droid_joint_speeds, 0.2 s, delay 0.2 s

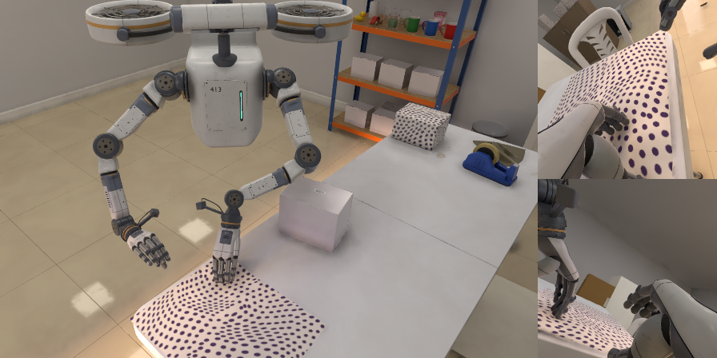R joints 34 50 -97 61 -121 -67 -164, 446 -203 804, 62 58 -52, 49 23 84, 60, tips 15 10 125, 21 84 126, 4 84 126, -12 85 122, -28 87 109. L joints 50 17 -92 85 16 -59 73, 440 -30 755, -1 1 -100, -96 28 1, 78, tips 15 0 125, 21 -94 126, 4 -92 125, -13 -93 122, -28 -94 107. Torso joints 602. Camera 1320 13 1694, -82 9 -57, 9 100 2

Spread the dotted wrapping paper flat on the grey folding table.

[0.00, 0.00, 0.00, 0.00, 0.00, 0.00, 0.00, 0.38, 0.000, 0.000, 0.000, 0.000, 0.000, 0.000, 0.000, 0.000, 0.000, 0.000, 0.000, 0.000, 0.000, 0.000, 0.000, 0.05, 0.07, 0.04, 0.22, 0.04, -0.16, -0.01, 0.03, 0.000, 0.005, 0.000, -0.003, 0.018, 0.000, 0.000, 0.000, 0.000, 0.000, -0.006, 0.000, 0.002, -0.009, -0.005, 0.000]
